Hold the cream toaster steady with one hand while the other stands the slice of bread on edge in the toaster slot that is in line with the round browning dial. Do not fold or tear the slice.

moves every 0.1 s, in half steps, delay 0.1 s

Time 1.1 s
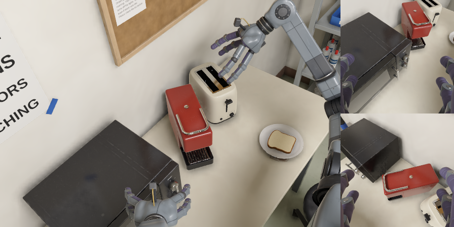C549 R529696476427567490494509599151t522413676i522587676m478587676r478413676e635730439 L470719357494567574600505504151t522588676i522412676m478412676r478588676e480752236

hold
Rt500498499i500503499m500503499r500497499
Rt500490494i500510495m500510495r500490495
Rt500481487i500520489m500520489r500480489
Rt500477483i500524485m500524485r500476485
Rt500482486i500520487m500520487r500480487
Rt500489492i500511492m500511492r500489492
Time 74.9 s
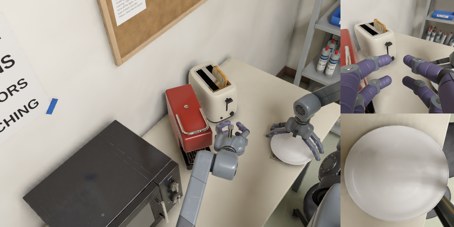C549 R612817463500600500581500441151t522386656i522616659m478616659r478384658e653663419 L539759447522541589597500475020t522519676i522480676m478480676r478520676e481744292

R496520504
R488510508
R481502512
R472500520
R463500528
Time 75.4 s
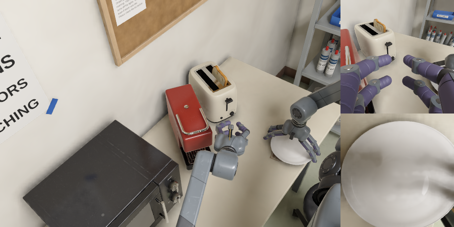C549 R610821464500600500581500441151t522386656i522616658m478616659r478384658e651666423 L539759447522541589597500475020t522519676i522480676m478480676r478520676e481744292

R463500528
R468498524
R474498519
R482498513
R490498507
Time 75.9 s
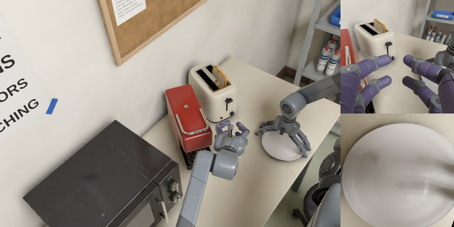C549 R601821471500600500581500441151t522386656i522616658m478616659r478384658e648671427 L539759447522541589597500475020t522519676i522480676m478480676r478520676e481744292

hold
R500498500
R503498497
hold
R501498499
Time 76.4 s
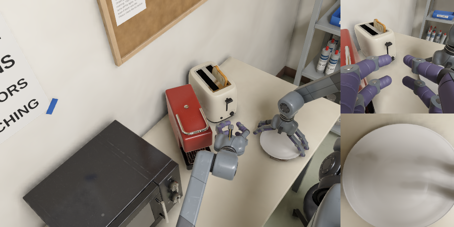C549 R600821472500600500581500441151t522386656i522616658m478616659r478384658e648671428 L539759447523541589597500475020t522519676i522480676m478480676r478520676e481744292

R500498500
hold
hold
R500494500
R500486500
R500472497
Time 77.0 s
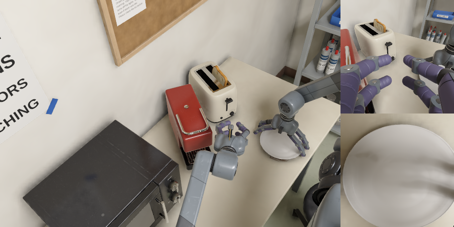C549 R600820472500600500581500441151t522386656i522616658m478616659r478384658e648671427 L539759447523541589597500475020t522519676i522480676m478480676r478520676e481744292

R500460497500498500500e515480478
R501444499
R502432496
R501420499
R501416499
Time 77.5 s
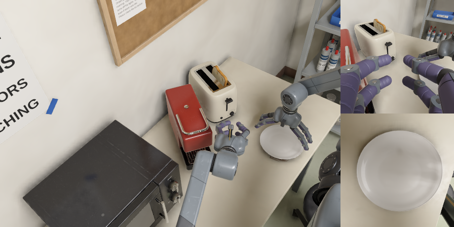C549 R600805472500600500581500442151t522386656i522616658m478616659r478384658e651663420 L539759447523541589597500475020t522519676i522480676m478480676r478520676e481744292

R501420499
R501430499
R501450499
R500470500
R500486500
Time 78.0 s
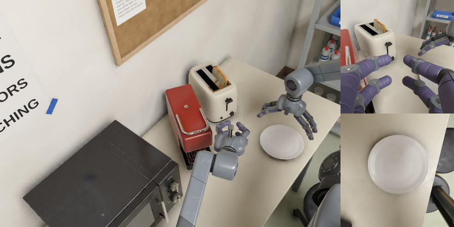C549 R601787471500600501581500442151t522386656i522616658m478616659r478384658e655654409 L539759447523541589597500475020t522519676i522480676m478480676r478520676e481744292

hold
hold
hold
R500500500
hold
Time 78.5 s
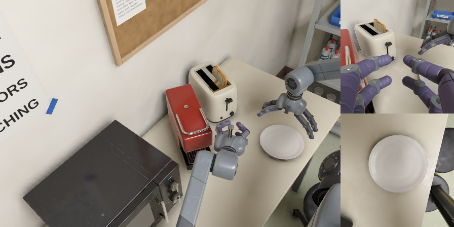C549 R601786471500600500581500441151t522386656i522616658m478616659r478384658e655654408 L539759447523541589597500475020t522519676i522480676m478480676r478520676e481744292

hold
hold
hold
hold
hold
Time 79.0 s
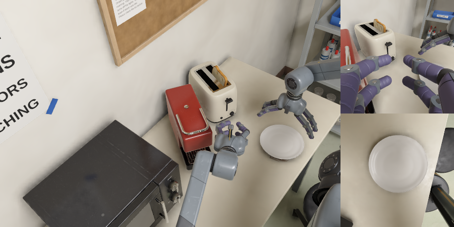C549 R601786471500600500581500441151t522386656i522616658m478616659r478384658e655654408 L539759447523541589597500475020t522519676i522480676m478480676r478520676e481744292

done
